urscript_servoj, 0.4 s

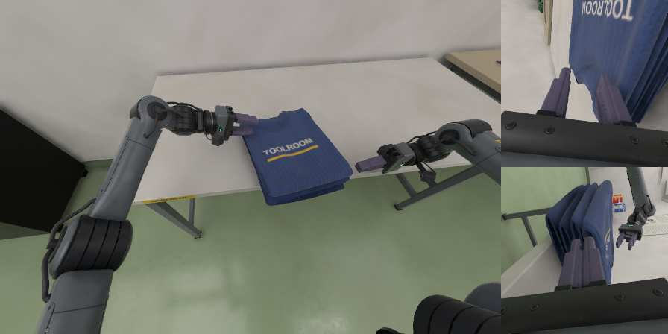R joints 105 99 -111 89 -73 76 101, 352 -464 871, 21 96 -21, 5 20 98, 4. L joints 78 -1 -52 45 -67 22 126, 600 -189 930, -10 -93 -34, 4 34 -94, 36. Torso joints 197. Base. Head -23 57. Camera 224 -27 1317, 50 -21 -84, -39 -92 0
servoj([1.8270, 1.7222, -1.9318, 1.5471, -1.2752, 1.3208, 1.7627]) # right
rq_move(244) # right
servoj([1.3582, -0.0217, -0.9116, 0.7909, -1.1675, 0.3808, 2.2077]) # left
rq_move(157) # left
set_torso([0.197])
set_base([0.000, 0.000, 0.0000])
set_head([-0.3989, 0.9992])

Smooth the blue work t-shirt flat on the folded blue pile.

servoj([1.8276, 1.7217, -1.9326, 1.5466, -1.2754, 1.3209, 1.7624]) # right
rq_move(236) # right
servoj([1.3300, -0.0210, -0.9176, 0.7948, -1.1557, 0.3778, 2.1885]) # left
set_base([0.000, 0.000, -0.0001])
